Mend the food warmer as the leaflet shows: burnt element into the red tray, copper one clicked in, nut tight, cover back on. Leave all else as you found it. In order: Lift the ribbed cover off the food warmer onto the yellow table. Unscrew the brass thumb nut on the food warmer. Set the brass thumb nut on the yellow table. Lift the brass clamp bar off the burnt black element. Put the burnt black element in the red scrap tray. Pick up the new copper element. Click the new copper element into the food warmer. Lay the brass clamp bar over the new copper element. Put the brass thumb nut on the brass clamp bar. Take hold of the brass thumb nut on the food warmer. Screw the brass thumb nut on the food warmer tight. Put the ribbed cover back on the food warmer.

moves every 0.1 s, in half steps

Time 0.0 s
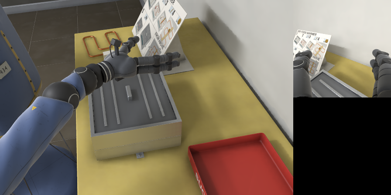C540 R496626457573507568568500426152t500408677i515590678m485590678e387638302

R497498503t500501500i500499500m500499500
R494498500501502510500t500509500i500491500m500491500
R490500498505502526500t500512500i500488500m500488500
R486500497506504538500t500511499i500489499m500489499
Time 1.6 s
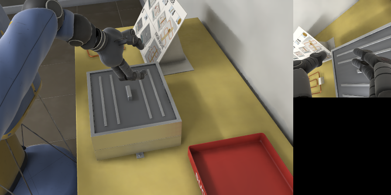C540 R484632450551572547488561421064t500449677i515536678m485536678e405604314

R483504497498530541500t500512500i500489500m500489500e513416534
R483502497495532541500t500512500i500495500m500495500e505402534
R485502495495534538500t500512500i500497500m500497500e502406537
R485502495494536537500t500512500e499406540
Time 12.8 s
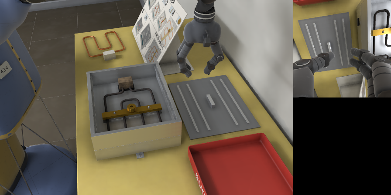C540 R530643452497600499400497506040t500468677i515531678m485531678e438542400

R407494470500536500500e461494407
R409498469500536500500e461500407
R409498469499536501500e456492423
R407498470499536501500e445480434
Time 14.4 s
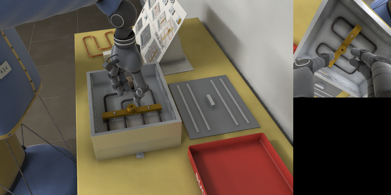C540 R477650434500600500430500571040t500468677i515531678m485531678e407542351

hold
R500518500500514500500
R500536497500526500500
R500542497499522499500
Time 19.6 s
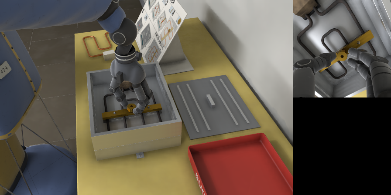C540 R477663434500600500588500452031t500472676i515525678m485526678e408539355

Rt500499500
hold
R497500500t500501500
hold
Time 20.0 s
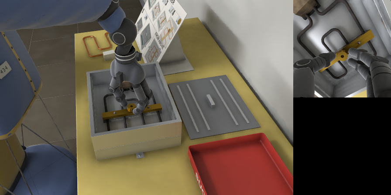C540 R477663434500600500588500452032t500472676i515526678m485526678e408539355

R499498501
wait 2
R496492504500532500500
R494488506500564500500
R496492504500580500500e506512492
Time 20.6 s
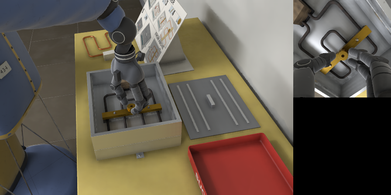C540 R476662434500600500574500432032t500472676i515526678m485526678e408541354

R500496503500590500500e509514495
R501498501500594500500
R501498501500594500500
R500496503499594499500e510516490
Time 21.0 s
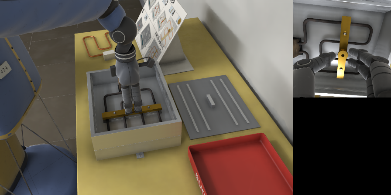C540 R477662434500600500514500401032t500472676i515526678m485526678e410544352

R500498503499594499500
R500498503500594500500e509516492
R501498501500592500500
R501498501500592500500
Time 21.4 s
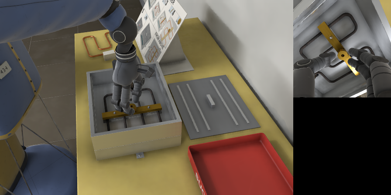C540 R477662434500600500445500416032t500472676i515526678m485526678e411547351

R500498500500594500500e509518489
R500498500500594500500
R499496501499594499500e507516490
R500498500499594499500
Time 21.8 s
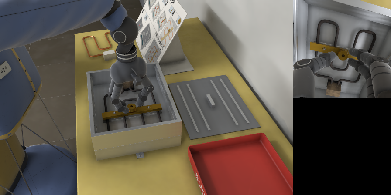C540 R478662434500600500404500473032t500472676i515526678m485526678e413550349

R500498500500594500500e507516490
R497498500500594500500
R497498500500592500500e506516492
R497498500500594500500
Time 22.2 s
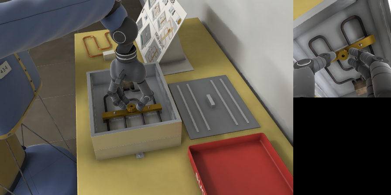C540 R478662433500600500409500543032t500472676i515526678m485526678e414553347

R499498501500594500500e506516492
R499498501500594500500
R499498501500594500500e506516492
R496498501500592500500
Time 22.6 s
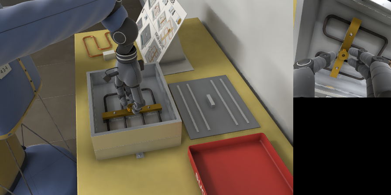C540 R478662433500600500460500592032t500472676i515526678m485526678e415556346

R496498501500594500500e504514493
R496498501500594500500e503508497
R497498503500592500500e491486505
R496498504500590500500e491486505
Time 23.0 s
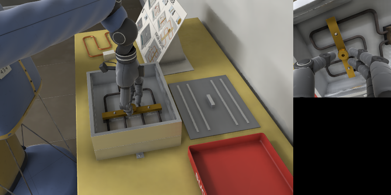C540 R477662433500600500530500596032t500472676i515526678m485526678e415556346

R496496504499590499500
R497498503499592499500e506514492
R499500501500592500500
R497500503500594500500e506514492
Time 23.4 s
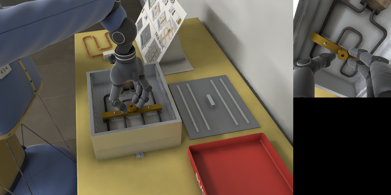C540 R477662433500600500584500554032t500472676i515526678m485526678e416557346

R497502503500590500500t500508500i500492500m500492500e496492501
R497502506500582500500t500502500i500498500m500498500e478456518
R497498506501558499500t500511497i500491498m500491498e478460518
R499496504500526497500t500519492i500486495m500486495
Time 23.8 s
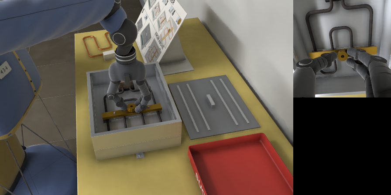C540 R477663434500600500600500499023t500476676i515521677m485522678e413550349

R500498500500506500500t500526488i500481492m500481492
hold
Rt500526488i500481493m500482493
R499496501500484500500t500525489i500483494m500484495
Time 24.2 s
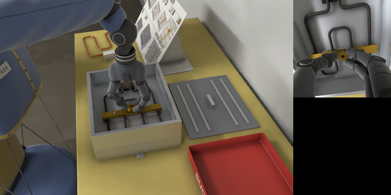C540 R476663433500600500600500496017t500479675i515518676m485518676e413550349

R497496500500456500500t500524490m500485495
R497496500500430500500i500484494e493494498
R497498500500414500500t500522490
R499498501500408500500e493488504
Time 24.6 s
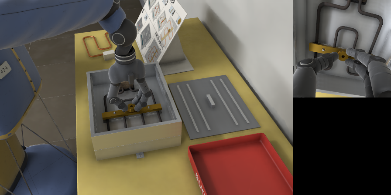C540 R476663433500600500591500542017t500479675i515519677m485519677e412549349

R500498500500406500500t500522491
R500496500500406500500e493488507
R500498500500408500500
R501498501499408499500e494488508
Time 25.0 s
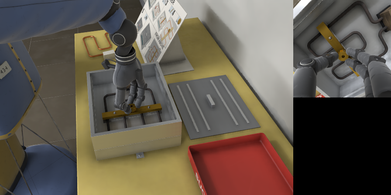C540 R477663433500600500542500591017t500479676i515519677m485519677e410546351

R501498501499406499500
R501498501499406501500e497486511
R501498501499408501500
R501498501500408500500e496486510
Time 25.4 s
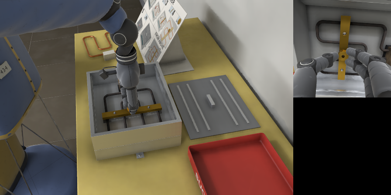C540 R477663433500600500472500596017t500479676i515519677m485519677e409542354

R501498501500408500500
R500498503499408499500e494486511
R500498503499406499500
R500498503500406500500e494486511
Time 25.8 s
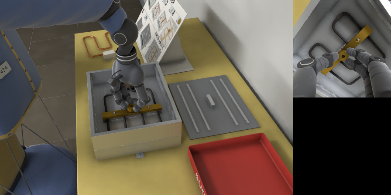C540 R478663433500600500416500555017t500480676i515520677m485519677e408539356

R500498503500408500500
R497498503500408500500e493486513
R497498503500408500500
R497498503499408499500e494484514
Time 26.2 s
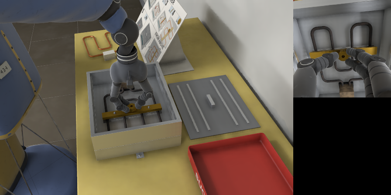C540 R478663434499600500401500488017t500480676i515519677m485519677e406535359

R497498503499406499500
R497498503500406500500e493486513
R496498501500408500500
R496498501500408500500e491484514
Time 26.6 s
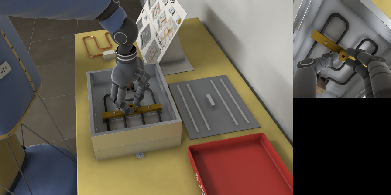C540 R477663434500600500433500426017t500480676i515519677m485519677e404531363

R496498501500406500500
R496498501500408500500e493484515
R496498501500406500500
R496498501500408500500
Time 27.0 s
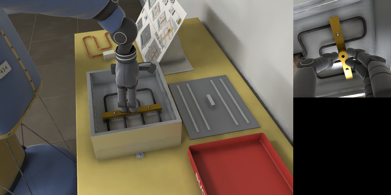C540 R477663434500600500497500400017t500479676i515519677m485519677e402527367

R496498501500408500500e490484518
R496498501500406500500
R496498501500406500500
R497498500500412500500t500511496i500491497m500492497e501500499
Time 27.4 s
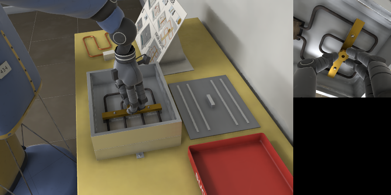C540 R476663434500600500563500422017t500479676i515519677m485519677e399523371

R496498501500422500500t500499500i500499500m500499500e515528469
R496498501500444500500t500499500i500501500m500501500e522542454
R499496501500474500500t500497500i500502500m500502500e516534465
R499494504500510500500t500497500i500503500m500503500e523544461
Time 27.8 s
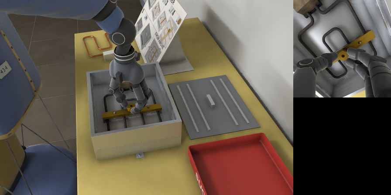C540 R476663434500600500589500455022t500477676i515522678m485521677e402529364

R499490504500548500500t500497500m500503500e532560447
R499492501500574500500i500502500m500502500e528550460
R500496503500586500500e517528481
R500496506500592500500t500499500i500502500m500502500
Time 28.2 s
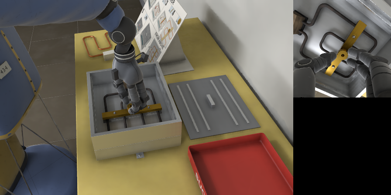C540 R476662434500600500557500418028t500474676i515524678m485524678e406538356

R500498506499594501500t500498500
R501498501499594501500m500502500e513520490
R501498501499592499500
R499498501499592499500i500501500e509518489
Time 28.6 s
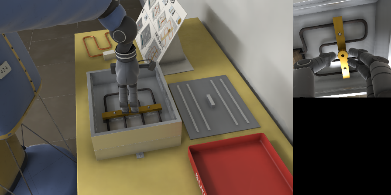C540 R477662434500600500490500401031t500472676i515526678m485526678e409542354

R499498501500594500500
R501498501500594500500e509518489
R503498500500594500500
R501498501499594499500e509516489
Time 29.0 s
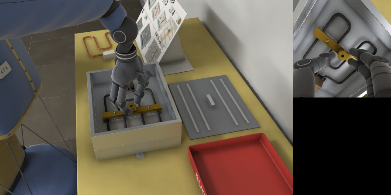C540 R477662434500600500427500432032t500472676i515527678m485526678e411545352

R500498500499592499500
R499498501500588500500e503506494
R499498501500590500500e499500499
R499498501499592499500
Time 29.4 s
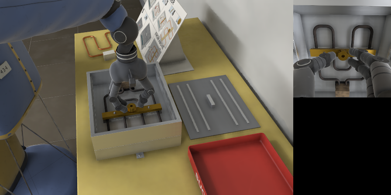C540 R478662433500600500400500495032t500472676i515527678m485526678e411546351

R499498499500592500500e506516489
R499498499500594500500
R499498501500594500500e506518489
R497498503500592500500
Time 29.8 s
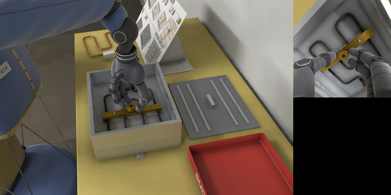C540 R478662433500600500421500561032t500472676i515527678m485526678e412549349

R496496501500594500500e506516489
R496498501500594500500
R496500501500594500500e507516490
R496500501499594499500
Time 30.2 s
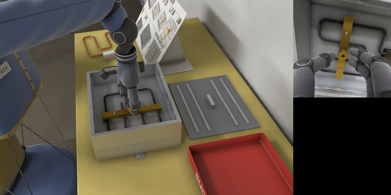C540 R477662433500600500480500598032t500472676i515527678m485526678e414552347

R496496501499594499500
R496498501500594500500e504516490
R497498503500592500500
R496496504500594500500e504514493
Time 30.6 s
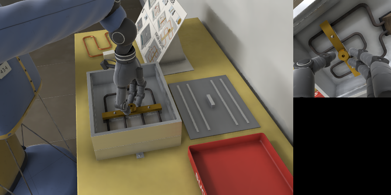C540 R477662433500600500549500587032t500472676i515527678m485526678e415555346

R496498504500594500500
R496500504500592500500e506516492
R497502503500592500500t500503500i500497500m500497500e503508494
R497502503500586500500t500511500i500489500m500489500e487474510
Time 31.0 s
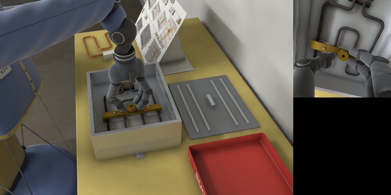C540 R476663433500600500594500534031t500473676i515526678m485526678e416557345

R497502503499572499500t500505499i500496499m500496499e477454519
R496498504500542497500t500501500i500500501m500499500
R497498503501514499500t500506498i500495499m500496499e493496498
Rt500514495i500488496m500488496
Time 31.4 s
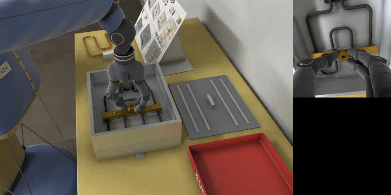C540 R476663433500600500600500499021t500478676i515522678m485522678e413550348

R499498501500500500500t500517494i500486495m500486496
R499496501500494500500t500519492i500485494m500485495
R499496501500468500500t500519492
R499496501500440500500t500520491i500484494m500485494
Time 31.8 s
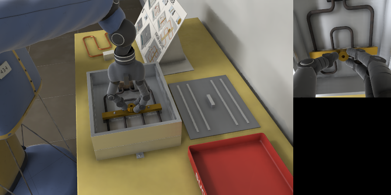C540 R476663433500600500600500509018t500480676i515520678m485520677e412550348

R499496501500420500500t500521491i500483494m500484494e494490506
R499496501500410500500t500522490i500482493m500483493
R500496503500406500500e494486508
R501496501500406500500
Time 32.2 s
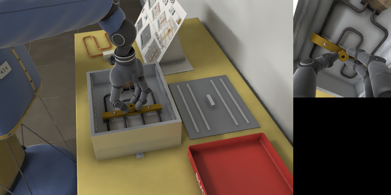C540 R476663433500600500573500568017t500480676i515520678m485519677e411547350

R500496503499406499500
R501496501499406499500e496488510
R501496501499406501500
R500496503499408501500e496486510
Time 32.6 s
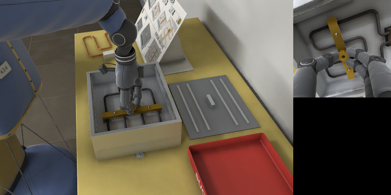C540 R477663433500600500511500599017t500480676i515520677m485519677e410544352

R500496503500406500500
R500496503500404500500e493486510
R500496503500406500500
R500496503500406500500e494486511
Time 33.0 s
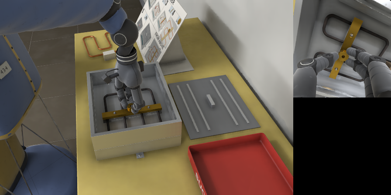C540 R477663433500600500443500582017t500480676i515520677m485519677e408541354

R500496503500408500500
R499496504499406499500e494484511
R497496503499404499500
R497496503500404500500e493484513
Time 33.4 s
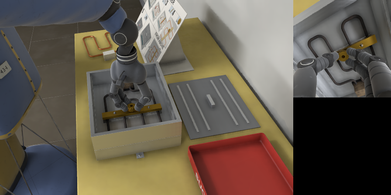C540 R478663433500600500403500524017t500480676i515520677m485519677e407537357

R497496503500402500500
R497496503500402500500e491484514
R496496501500400500500
R496496501500402500500e493484515
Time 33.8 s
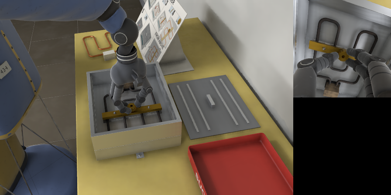C540 R478663434500600500412500452017t500480676i515520677m485519677e405533361

R496496501500402500500
R496496501499402499500e491484517
R496496501499400499500
R496496501500402500500e491484517
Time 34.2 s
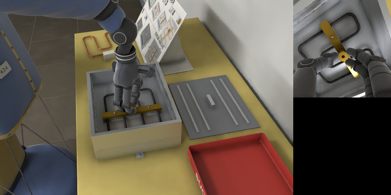C540 R477663434500600500469500405017t500480676i515520677m485519677e403529365

R497496500500402500500
R496496501500400500500e491482520
R497496500499400501500
R497496500500402500500
